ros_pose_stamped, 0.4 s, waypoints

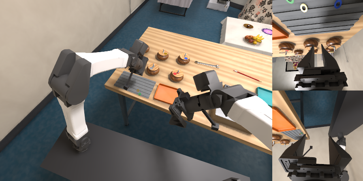R 276 -71 981, -2 64 -77, -96 20 19, 75. L 508 161 934, 63 -8 -77, 12 99 0, 23. Camera 22 22 1495, 54 18 -83, 31 -95 0
right_pose: {position: {x: 0.2757, y: -0.0712, z: 0.9812}, orientation: {x: -0.568, y: 0.749, z: 0.278, w: 0.197}}
right_gripper: {position: 0.0750}
left_pose: {position: {x: 0.5076, y: 0.1609, z: 0.9336}, orientation: {x: 0.057, y: 0.939, z: -0.021, w: 0.338}}
left_gripper: {position: 0.0234}

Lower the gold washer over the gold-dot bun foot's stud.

right_pose: {position: {x: 0.2758, y: -0.0711, z: 0.9814}, orientation: {x: -0.568, y: 0.749, z: 0.278, w: 0.198}}
left_pose: {position: {x: 0.4381, y: 0.1471, z: 0.8865}, orientation: {x: 0.080, y: 0.942, z: -0.017, w: 0.327}}
